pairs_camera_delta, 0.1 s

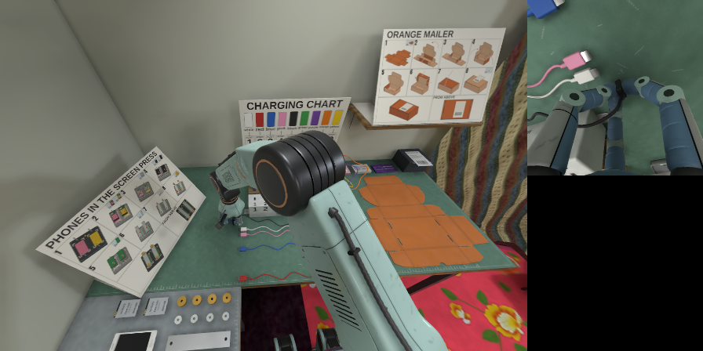R -116 184 755, 1 70 71, -67 -53 53, 3, tips 0 -5 145, 14 9 144, -6 4 146. Base. Camera 695, 0 -71 -71

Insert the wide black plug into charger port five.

position x=+0 y=-7 z=-8 rotation rx=+0.0 ry=+0.4 rz=+0.4 grip=-1 thumb thumb_x=+0 thumb_y=+15 thumb_z=-9 index index_x=-17 index_y=-11 index_z=-11 middle middle_x=+20 middle_y=-12 middle_z=-15 | base forward=+0 left=+0 turn_left=+0.0
